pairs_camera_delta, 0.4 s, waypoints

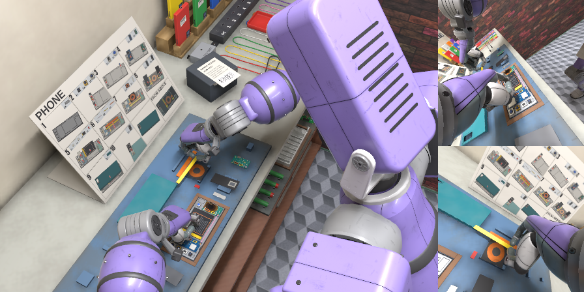R -60 34 1279, 4 65 76, -86 -37 36, 0, tips 18 36 106, 19 56 108, 7 45 63, -10 43 56. L -96 226 1131, -2 65 76, -46 67 -59, 0, tips 33 -78 94, 29 -110 121, 5 -40 64, -10 -38 59. Base. Camera 1057, 0 -63 -78

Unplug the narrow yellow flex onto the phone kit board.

R: position x=-47 y=-35 z=+46 rotation rx=-0.5 ry=-0.1 rz=-0.3 thumb thumb_x=+1 thumb_y=+7 thumb_z=-4 index index_x=+2 index_y=-6 index_z=-4 middle middle_x=+0 middle_y=+0 middle_z=+0 ring ring_x=+0 ring_y=+0 ring_z=+0 | L: position x=+0 y=+0 z=+0 rotation rx=+0.0 ry=+0.1 rz=-0.1 thumb thumb_x=+0 thumb_y=-1 thumb_z=+0 index index_x=+0 index_y=+0 index_z=+0 middle middle_x=+0 middle_y=+0 middle_z=+0 ring ring_x=+0 ring_y=+0 ring_z=+0 | base forward=+0 left=+0 turn_left=+0.0
